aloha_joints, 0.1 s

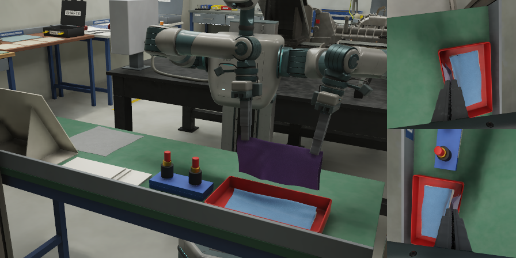R joints 106 -1 -93 76 -83 83 -6, 646 142 192, 18 9 -98, -98 14 -17, 3. L joints 105 52 -93 89 -80 86 -62, 677 347 189, 15 -15 -98, 97 -14 17, 2. Torso joints 623. Base. Camera 1837 370 645, -89 -30 -34, -32 95 1
[1.832, 0.911, -1.631, 1.557, -1.390, 1.508, -1.075, 0.02, 1.849, -0.009, -1.625, 1.325, -1.450, 1.452, -0.102, 0.02, 0.623, 0.000, 0.000, 0.000]

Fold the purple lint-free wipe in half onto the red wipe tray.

[1.805, 0.848, -1.617, 1.419, -1.432, 1.455, -1.148, 0.03, 1.838, -0.048, -1.645, 1.176, -1.502, 1.426, -0.212, 0.02, 0.623, 0.000, 0.000, 0.000]
